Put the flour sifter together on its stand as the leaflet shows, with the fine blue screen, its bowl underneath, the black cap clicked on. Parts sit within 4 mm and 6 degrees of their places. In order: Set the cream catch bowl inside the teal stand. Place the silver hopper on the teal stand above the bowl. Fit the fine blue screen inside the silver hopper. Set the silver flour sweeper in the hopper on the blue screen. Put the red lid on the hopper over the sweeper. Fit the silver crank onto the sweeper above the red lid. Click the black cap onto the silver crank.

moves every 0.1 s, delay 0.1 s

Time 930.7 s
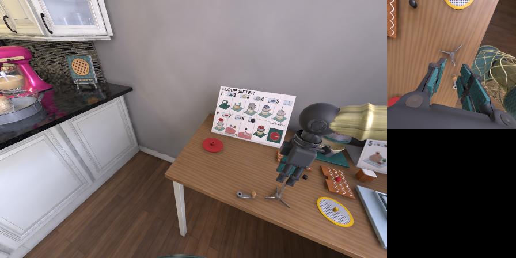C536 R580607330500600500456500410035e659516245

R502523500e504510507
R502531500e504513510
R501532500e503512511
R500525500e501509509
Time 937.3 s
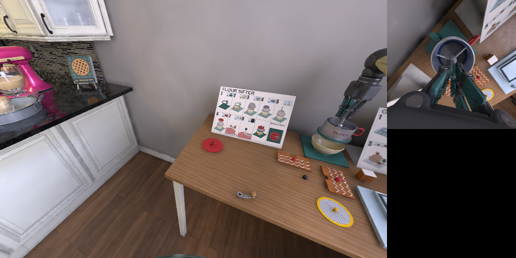C536 R677586397500600500509500400009e652533279

R499516500
R499513500
R499510500
R499507500
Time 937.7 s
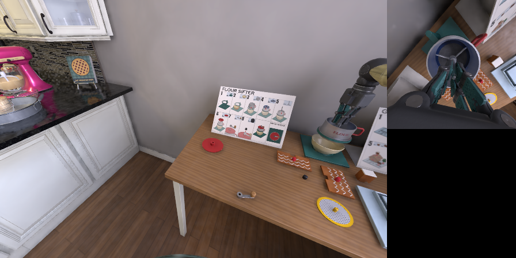C536 R677593397500600500509500400009e653536278

hold
hold
R500500500500500500524
hold
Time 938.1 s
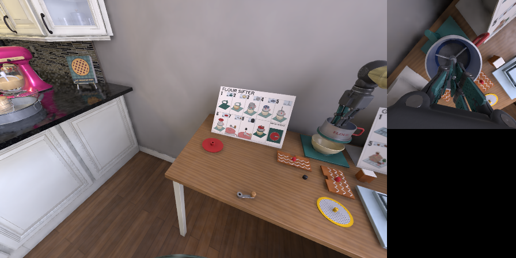C536 R677594397500600500509500400009e654537278

hold
hold
R499497500
R499489500
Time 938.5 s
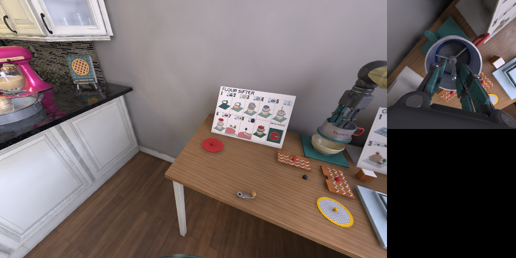C536 R677594397500600500509500400033e654537278

R498478500
R496466500
R489462500e493487501
R468477502e496489498
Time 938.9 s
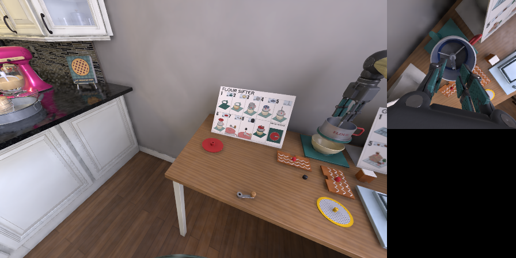C536 R676583397500600500509500400033e652533279

R447499504500499500500e498491497
R438511506e497493499
R437514505e496494502
R438517504e495496505
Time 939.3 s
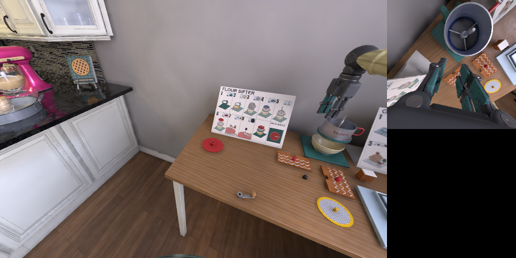C536 R653583399501600500510500400033e650529278

R439519504e493497508
R439520505e491498511
R438520505e489499514
R439520505e488500516
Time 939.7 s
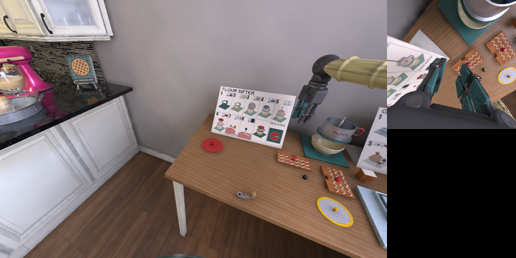C536 R626591401501600500510500400033e647527281

R439520505500499501500e486500518
R439521504e484500519
R439521504e482501521
R440520505e480502522
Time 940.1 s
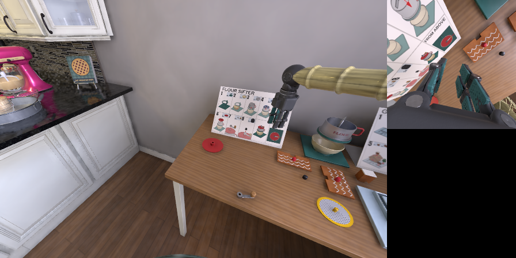C536 R600600403500600500510500401033e641526289

R440521505e478502524
R440522504e476503525
R440522504e474504525
R441521504e472504525
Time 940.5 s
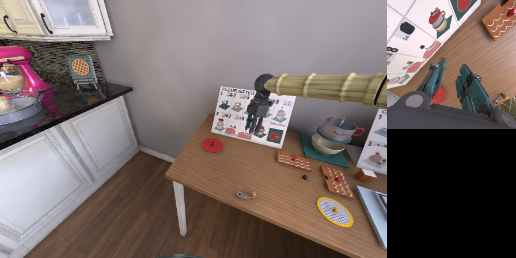C536 R573610405500600500510500401033e631527300

R441521505e470506526
R441522505500499500500e469508526
R442522504e468509525
R449519503e471508521
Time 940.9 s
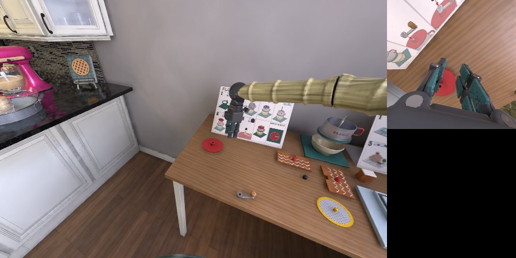C536 R547620407500600499511499401033e617530312

R459515503
R471510503
R481507501
R488504500
